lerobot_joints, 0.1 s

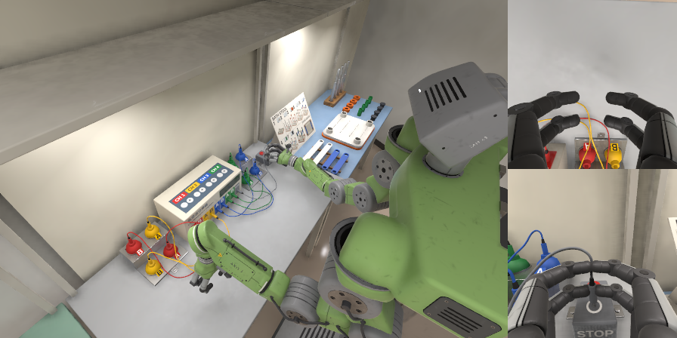R joints 38 11 26 36 123 -48 -12, 685 -470 89, 100 0 0, 0 -100 -3, 0, tips 18 -7 130, 18 6 130, -18 10 129, -18 -10 129. L joints 8 -33 87 57 56 -143 -42, 444 248 100, 0 0 -100, 0 100 0, 33, tips 18 25 131, 18 -25 130, -18 -25 130, -18 25 130. Torso joints 703. Base. Camera 122 502 977, 40 -61 -68, -82 -58 3
{"right_j1.pos": 37.7, "right_j2.pos": 11.2, "right_j3.pos": 25.9, "right_j4.pos": 36.2, "right_j5.pos": 123.1, "right_j6.pos": -47.6, "right_j7.pos": -12.1, "right_grip.pos": 0, "right_thumb_x.pos": 18.5, "right_thumb_y.pos": -7.2, "right_thumb_z.pos": 129.7, "right_index_x.pos": 18.4, "right_index_y.pos": 5.8, "right_index_z.pos": 130.5, "right_middle_x.pos": -18.4, "right_middle_y.pos": 10.1, "right_middle_z.pos": 128.6, "right_ring_x.pos": -18.4, "right_ring_y.pos": -10.4, "right_ring_z.pos": 128.7, "left_j1.pos": 7.9, "left_j2.pos": -32.7, "left_j3.pos": 86.7, "left_j4.pos": 56.6, "left_j5.pos": 56.2, "left_j6.pos": -143.1, "left_j7.pos": -41.5, "left_grip.pos": 26, "left_thumb_x.pos": 18.3, "left_thumb_y.pos": 24.6, "left_thumb_z.pos": 130.8, "left_index_x.pos": 18.4, "left_index_y.pos": -24.7, "left_index_z.pos": 130.3, "left_middle_x.pos": -18.4, "left_middle_y.pos": -24.7, "left_middle_z.pos": 130.4, "left_ring_x.pos": -18.4, "left_ring_y.pos": 24.6, "left_ring_z.pos": 130.2, "t1.pos": 702.9, "forward.pos": 0.0, "left.pos": 0.0, "turn_left.pos": 0.0}

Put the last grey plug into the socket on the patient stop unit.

{"right_j1.pos": 37.7, "right_j2.pos": 14.8, "right_j3.pos": 21.1, "right_j4.pos": 34.1, "right_j5.pos": 126.7, "right_j6.pos": -49.0, "right_j7.pos": -16.1, "right_grip.pos": 0, "right_thumb_x.pos": 18.4, "right_thumb_y.pos": 10.7, "right_thumb_z.pos": 114.8, "right_index_x.pos": 18.4, "right_index_y.pos": -22.4, "right_index_z.pos": 105.1, "right_middle_x.pos": -18.4, "right_middle_y.pos": -16.9, "right_middle_z.pos": 108.5, "right_ring_x.pos": -18.4, "right_ring_y.pos": 16.3, "right_ring_z.pos": 108.7, "left_j1.pos": 7.8, "left_j2.pos": -32.5, "left_j3.pos": 86.7, "left_j4.pos": 56.5, "left_j5.pos": 56.2, "left_j6.pos": -143.1, "left_j7.pos": -41.5, "left_grip.pos": 26, "left_thumb_x.pos": 18.3, "left_thumb_y.pos": 24.6, "left_thumb_z.pos": 130.8, "left_index_x.pos": 18.4, "left_index_y.pos": -25.1, "left_index_z.pos": 130.3, "left_middle_x.pos": -18.4, "left_middle_y.pos": -25.5, "left_middle_z.pos": 130.4, "left_ring_x.pos": -18.4, "left_ring_y.pos": 25.4, "left_ring_z.pos": 130.2, "t1.pos": 702.8, "forward.pos": 0.2, "left.pos": 0.0, "turn_left.pos": 0.0}
